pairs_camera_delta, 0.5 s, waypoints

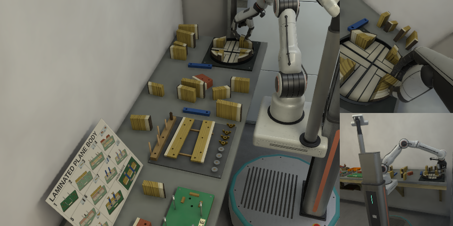R 441 -467 2262, 9 73 68, -94 -16 30, 29, tips 21 40 177, 34 91 178, 9 91 178, -14 61 79, -31 59 72. Base. Camera 2164, -9 -73 -68

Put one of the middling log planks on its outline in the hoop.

position x=+0 y=+0 z=+0 grip=+6 thumb thumb_x=+0 thumb_y=-3 thumb_z=+0 index index_x=+0 index_y=+4 index_z=+0 middle middle_x=+0 middle_y=+4 middle_z=+0 ring ring_x=+0 ring_y=-4 ring_z=+12 little little_x=+1 little_y=-3 little_z=+8 | base forward=+0 left=+0 turn_left=+0.0
